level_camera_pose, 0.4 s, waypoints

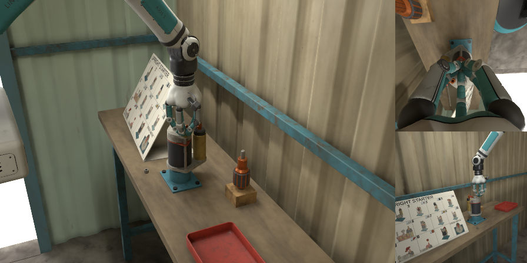R -38 553 1094, 0 100 0, -83 0 56, 8, tips 0 -12 147, 10 -3 146, 7 9 146, -7 10 146, -13 -5 147. Camera 757, 0 45 89, 100 0 0
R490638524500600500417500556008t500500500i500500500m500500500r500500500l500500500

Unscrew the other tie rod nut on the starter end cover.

R491638524500600500403500474000t500505497i494501496m495494496r503493496l508503496
